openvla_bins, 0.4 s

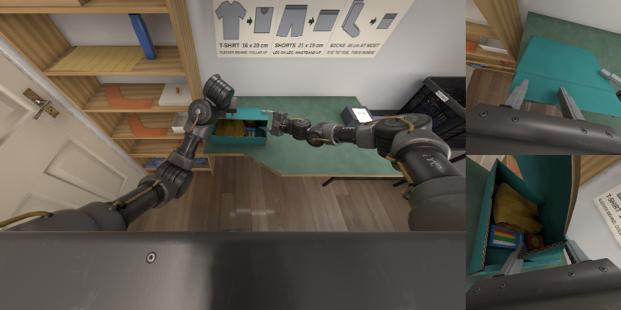R 155 -183 806, -68 -35 65, 3 -89 -45, 71. L -37 -187 678, 3 1 100, 100 4 -3, 59. Base. Head 0 57. Camera 710, 0 -54 -84

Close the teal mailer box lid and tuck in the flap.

128 128 128 128 128 128 164 130 140 133 134 128 128 138 128 128 128 128 128
